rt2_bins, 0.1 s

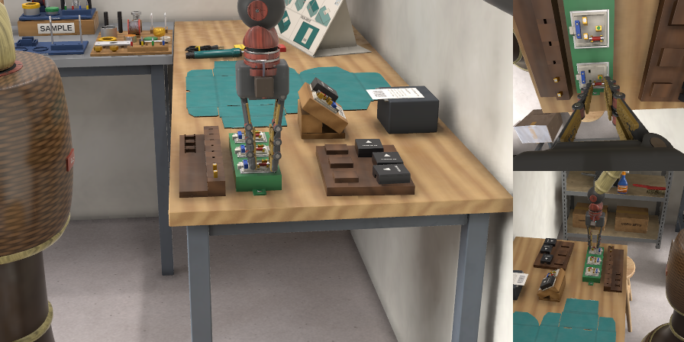R 577 -91 59, 0 0 -100, 100 8 0, 24. Base. Camera 569 -1565 603, 0 93 -36, 100 0 -1

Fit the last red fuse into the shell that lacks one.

0 128 128 128 128 128 128 180 128 128 128
